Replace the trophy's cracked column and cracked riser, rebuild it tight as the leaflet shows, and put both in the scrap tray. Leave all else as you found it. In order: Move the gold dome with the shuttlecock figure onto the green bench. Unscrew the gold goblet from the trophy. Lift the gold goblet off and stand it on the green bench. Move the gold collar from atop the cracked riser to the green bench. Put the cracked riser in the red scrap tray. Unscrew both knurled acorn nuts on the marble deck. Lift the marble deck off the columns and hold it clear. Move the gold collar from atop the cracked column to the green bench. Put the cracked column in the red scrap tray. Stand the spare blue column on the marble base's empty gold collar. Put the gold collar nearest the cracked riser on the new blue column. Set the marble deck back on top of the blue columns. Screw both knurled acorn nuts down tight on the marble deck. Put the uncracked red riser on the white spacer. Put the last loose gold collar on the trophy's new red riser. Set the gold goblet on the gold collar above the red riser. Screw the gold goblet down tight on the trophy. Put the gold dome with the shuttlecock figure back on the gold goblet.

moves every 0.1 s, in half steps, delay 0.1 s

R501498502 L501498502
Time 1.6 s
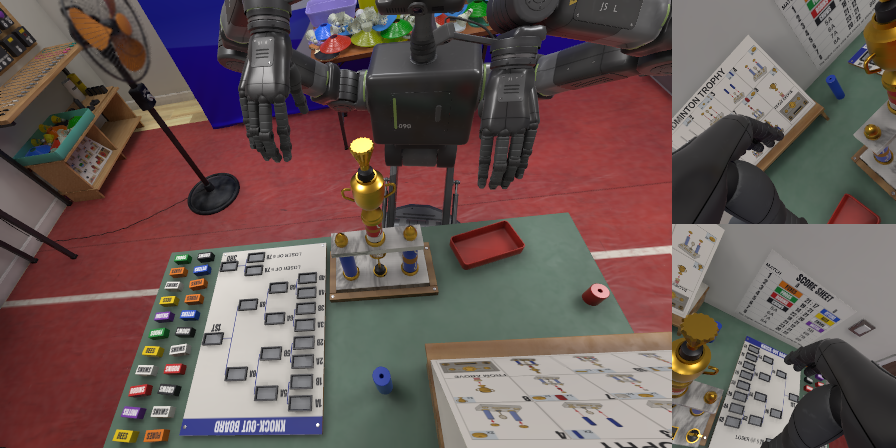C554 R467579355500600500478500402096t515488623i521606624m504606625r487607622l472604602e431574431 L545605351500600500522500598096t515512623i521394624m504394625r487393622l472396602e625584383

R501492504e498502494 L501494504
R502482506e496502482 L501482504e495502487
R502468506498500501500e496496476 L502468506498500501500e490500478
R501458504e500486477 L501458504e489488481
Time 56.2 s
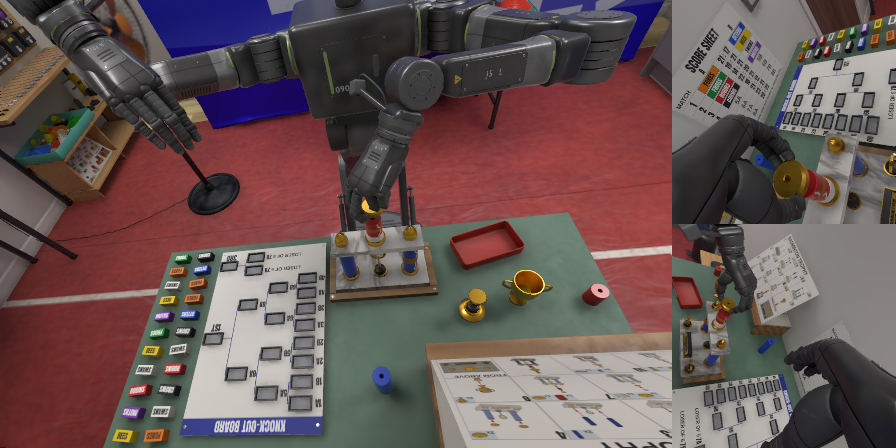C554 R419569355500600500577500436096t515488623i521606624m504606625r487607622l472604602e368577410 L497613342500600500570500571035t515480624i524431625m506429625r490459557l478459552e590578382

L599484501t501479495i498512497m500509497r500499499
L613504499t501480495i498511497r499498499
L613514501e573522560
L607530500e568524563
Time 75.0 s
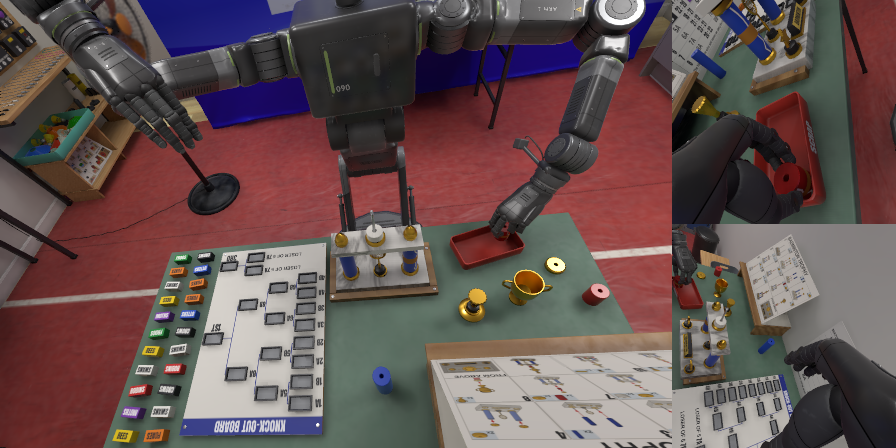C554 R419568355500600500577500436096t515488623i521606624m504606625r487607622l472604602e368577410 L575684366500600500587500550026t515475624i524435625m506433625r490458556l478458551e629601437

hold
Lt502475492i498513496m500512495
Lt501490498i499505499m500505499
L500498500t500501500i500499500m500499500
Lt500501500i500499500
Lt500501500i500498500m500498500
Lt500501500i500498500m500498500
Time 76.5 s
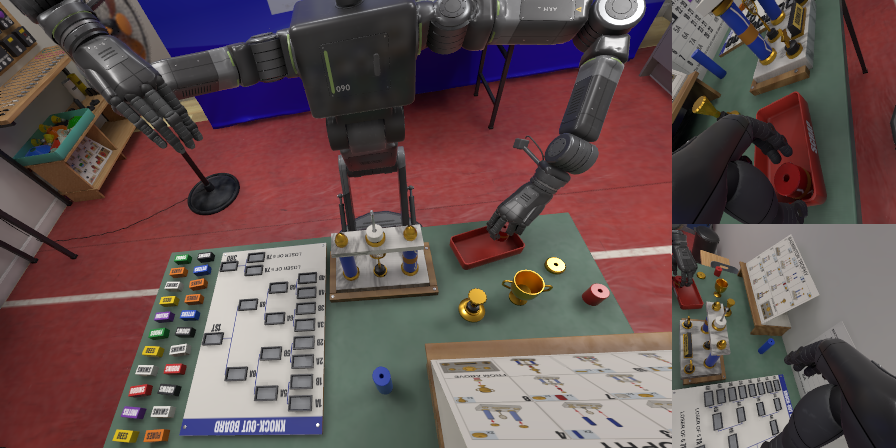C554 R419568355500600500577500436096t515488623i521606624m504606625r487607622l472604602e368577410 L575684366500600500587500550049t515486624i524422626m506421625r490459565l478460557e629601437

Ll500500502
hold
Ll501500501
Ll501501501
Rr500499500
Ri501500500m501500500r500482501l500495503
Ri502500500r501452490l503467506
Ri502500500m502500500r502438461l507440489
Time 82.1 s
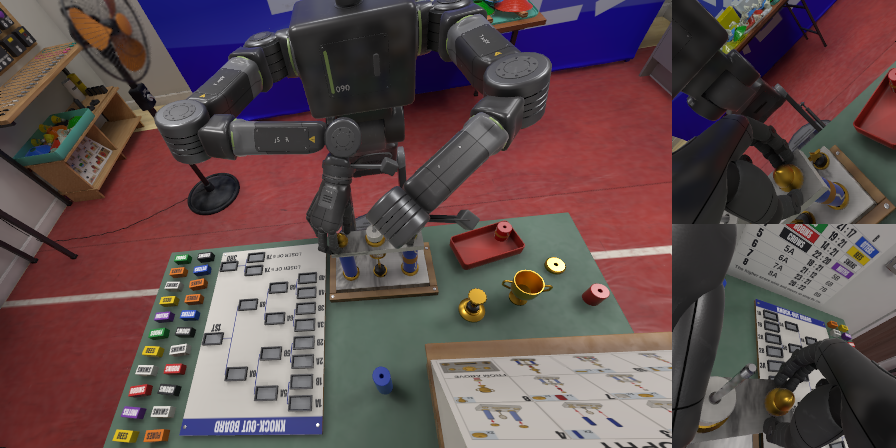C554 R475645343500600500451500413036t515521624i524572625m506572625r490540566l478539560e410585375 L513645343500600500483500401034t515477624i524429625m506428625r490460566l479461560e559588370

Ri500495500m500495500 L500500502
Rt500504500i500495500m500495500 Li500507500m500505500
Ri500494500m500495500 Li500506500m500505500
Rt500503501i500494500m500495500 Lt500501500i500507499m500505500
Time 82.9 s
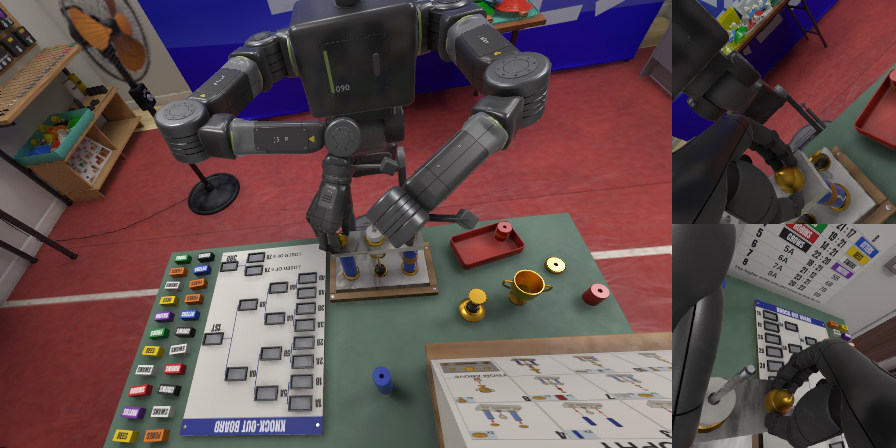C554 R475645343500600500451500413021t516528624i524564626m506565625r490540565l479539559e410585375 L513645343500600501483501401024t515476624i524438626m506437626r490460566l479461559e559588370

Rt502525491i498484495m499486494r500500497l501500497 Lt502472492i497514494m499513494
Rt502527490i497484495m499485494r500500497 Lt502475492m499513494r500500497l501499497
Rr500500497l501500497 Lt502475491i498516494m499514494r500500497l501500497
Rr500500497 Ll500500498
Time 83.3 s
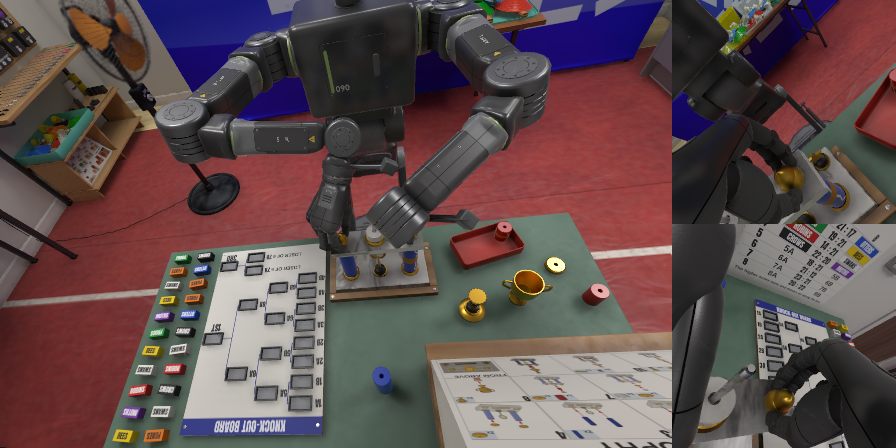C554 R475645342500600500451500413019t516529624i524563626m505563625r490540562l479539556e410585375 L513645343500600501483501401020t515473624i523438625m505438625r490460562l479460556e559588370

Rr500500497l500500498 Lr500500497l500500498
Rr500501497l500500498 Ll500500498
Lt501475492r500499497l500499498
Rr500501498l500501498
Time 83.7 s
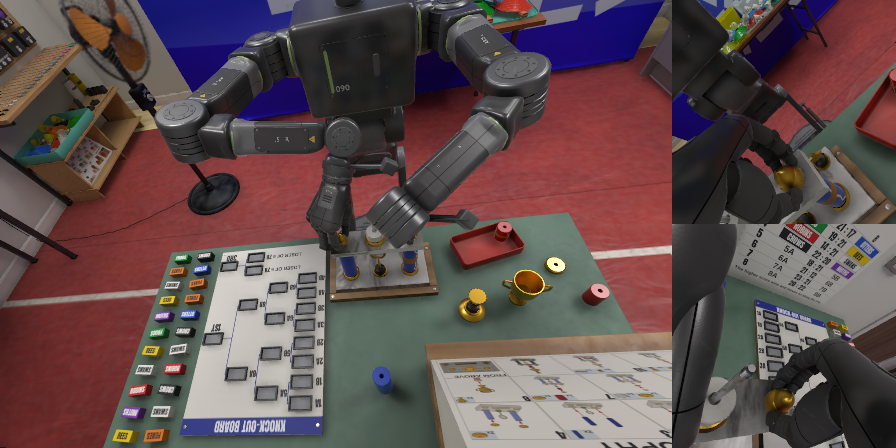C554 R475645342500600500451500413019t515529624i524563626m505563625r490541558l479539553e410585375 L512645343500600501483501401020t516473624i525438625m505439625r490459558l479460553e559588370

hold
R500498502502496500500 L500500500498496500500r500499498l500499499
R500498502502486500500r499501499l500501499 L500500500498486500500
R500498502500474500500 L502500500498474500500e514496502
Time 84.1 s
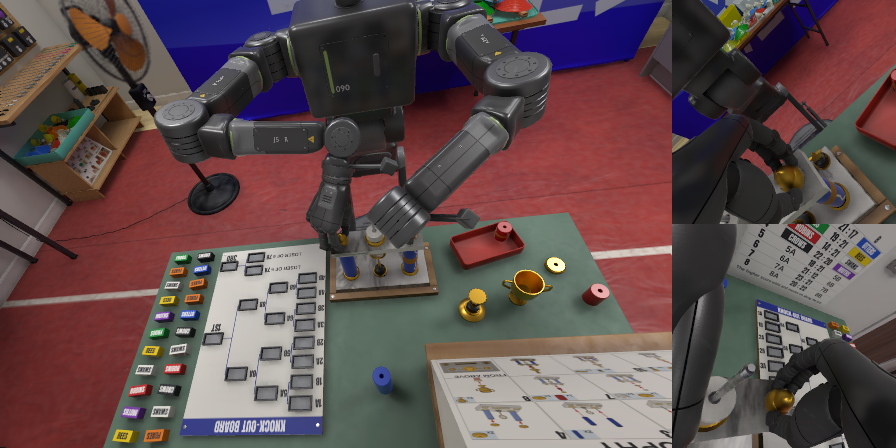C554 R475645342500600501455500411019t516529624i524563626m505563625r490541557l478540552e409585375 L513645343500600500488500401020t515473624i525439625m505438625r490458557l478459552e560588370

R502498504500462500500 L500500500500462500500r500498499l500499499
R502498504500450500500i498484494m500487494r500502499l500501499e456490519 L500500500500450500500
R502498502500440498500 L500500502498440502500
R500498504500432498500 L500498502498430502500t506475492m500514494e558498513
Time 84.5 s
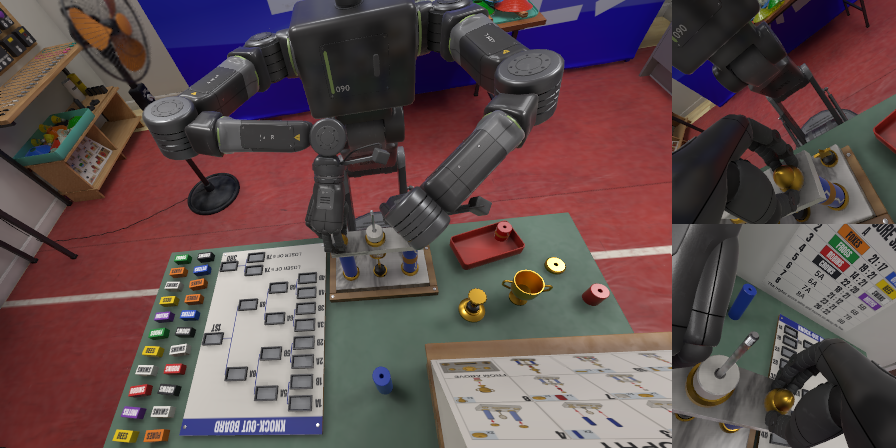C554 R475645342500600500494500400019t516529624i525563626m505563625r490543556l478542551e401584379 L513645343500600500528500404019t511473623i525440625m505438625r490457556l478458551e567588372

R500498504500424500500 L500498500500422502500
R500498502500414500500 L500498500500412500500
R500498504500406500500e446500537 L502498502498406500500e582496533
R500498504500408498500e461488531 L502498502498408502500
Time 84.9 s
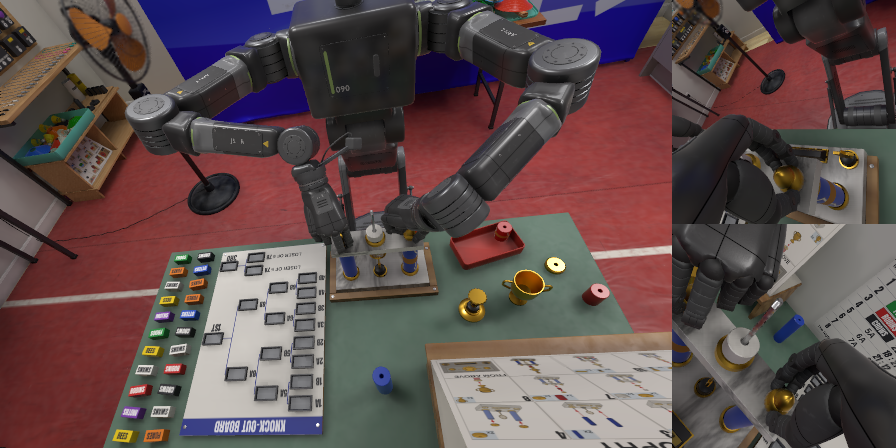C554 R475645342499600500555501416019t515529624i525563626m505563625r490543556l478542550e388584386 L512645343501600500579499439019t512473624i526440625m505439625r490457556l478458551e582587377

R500498502500418498500 L502498502500416502500t507475491e569482538
R500498502500424498500 L502498502500420502500
R500498502500426500500 L502498502500424500500
R500496502500428500500e505542491 L502498504500426500500e538464532
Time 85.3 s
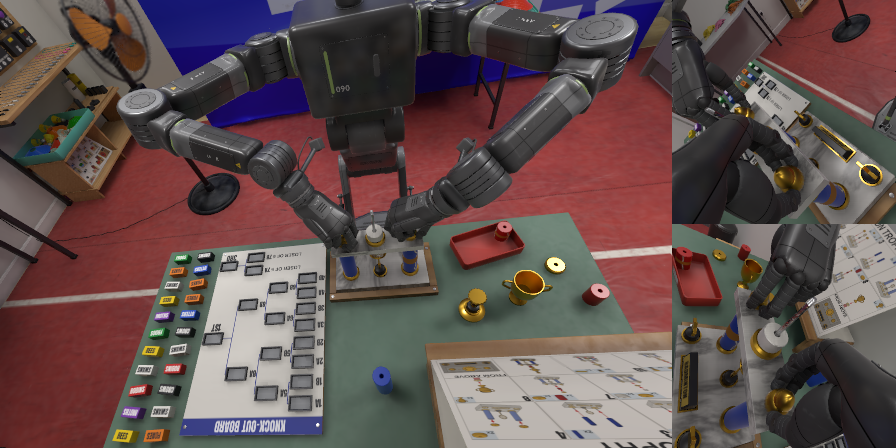C554 R475645342500600500591500458019t515529624i525562625m505563625r490543556l478542550e385585389 L512645342500600500600500492019t513473624i525439625m505439625r490457556l478458551e594583384

R500498502500428500500 L502498504500428500500
R500498502500432498500 L502498504500432502500
R500496502498438498500 L503498506500440502500t507474491i496515494e502442518
R500498502498444500500 L501498506500444500500e481422512
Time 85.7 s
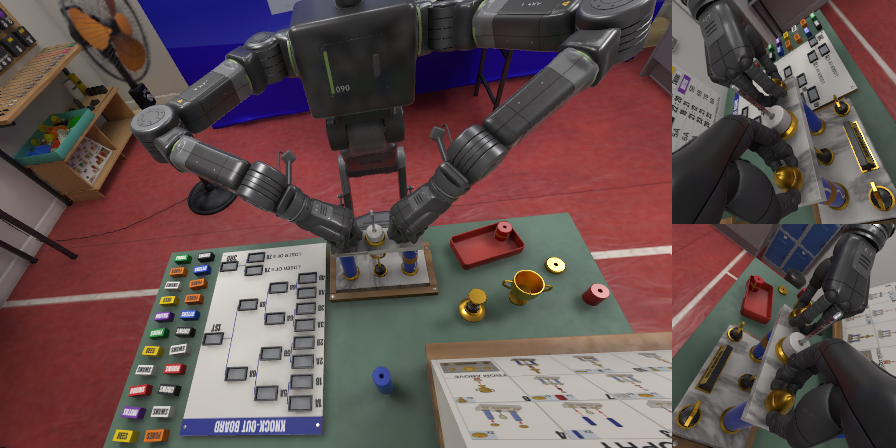C554 R475645342501600500600499500019t515529624i525562625m505563625r490543556l478542550e389593385 L512645342500600500594500534019t513473623i525439625m505439625r490457556l478458551e598573389

R500498502500446500500 L501498506500446498500
R500496502500448500500 L501498506500448500500e464432506
R500498502498452500500 L501500508502450500500e480468502
R500498502498452500500 L501500508502452500500e498506496
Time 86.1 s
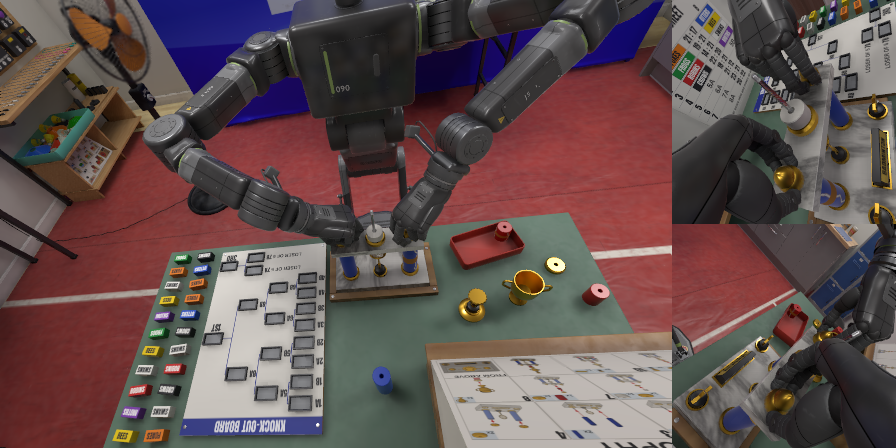C554 R475645342501600500593499537019t515529624i525562625m505563625r490543556l478542550e396596381 L513645342500600500575500566019t514473624i525439625m505439625r490457556l478458551e592560391

R500496502500452502500 L501500508500452500500e509532491
R502498502500436502500 L501500508500436500500e510556481
R500498502498416500500 L501500506500414500500e488550469
R500498502498402500500 L499498506500400500500t508475491i496517494
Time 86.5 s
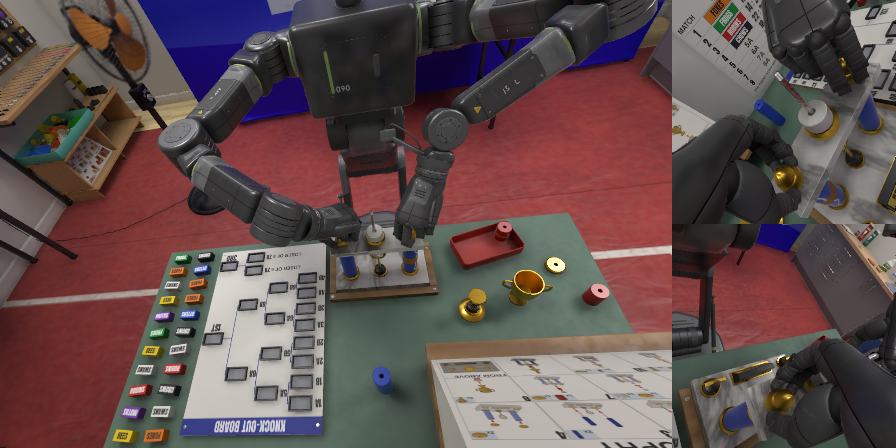C554 R475645342501600500558499581019t515529624i525563625m505563625r490543556l478542550e408596375 L513645342499600500528500596019t515472624i525438625m505439625r490457556l478458551e593568387

R500498502498398500500 L499498506500396500500
R500498502498396502500e594474477 L497498506502396500500e410494456
R500496504498398502500e587446484 L497498506502398500500
R500496502500428502500e562452493 L497498506500428498500
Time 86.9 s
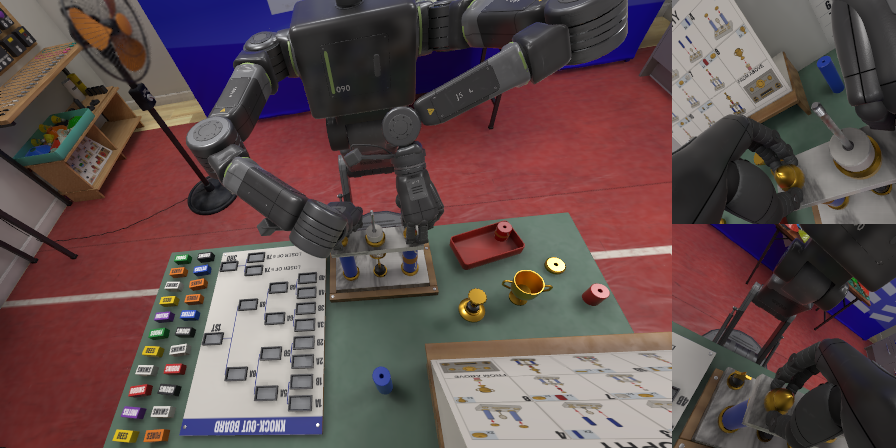C554 R475645342501600500496500600019t516529624i525563625m505563625r490543556l478542550e426591371 L513645342499600500463500593019t516473624i525438626m505439625r490457556l478458551e577568379

R500496502500468500500 L495498505500466498500
hold
L496498504t504475491
R498498502500500500500
hold
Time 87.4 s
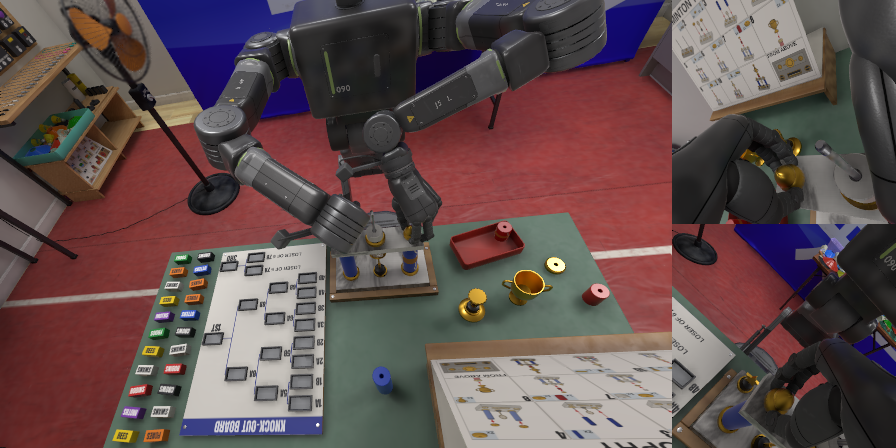C554 R475645342501600501482499598019t516529624i525563626m505563625r490543556l478542550e429588370 L513645342500600500450500586019t517473624i525438626m505439625r490457556l478458551e573568377

hold
Ri496483494m501488495
hold
R498498502498502500500t500514496i498491498m500494498 L496498504500502500500t501487496i497509497m500507497
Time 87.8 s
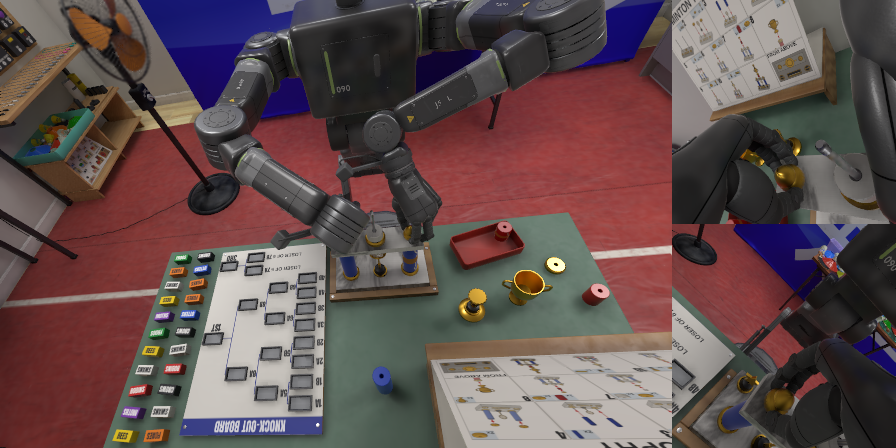C554 R475645342501600501482499598019t516529624i524563626m507563625r490543556l478542550e429588370 L513645342500600500450500586019t517473624i525438626m505439625r490457556l478458551e573568377

R500498502498506500500t501500500i501500500m499499500 L496500504500506500500t500501500i500501500m500501500
R500498502498512502500t500499500i501501500m499500500 L498500504500514500500i500499500m500499500
R500500502500520500500t500499500i500501500m499501500 L498500504502522500500t500501500i500499500m500498500
R498500502500534500500t500499499i499502499m500502499 L498500502500534500500t500501500i500498500m500498500
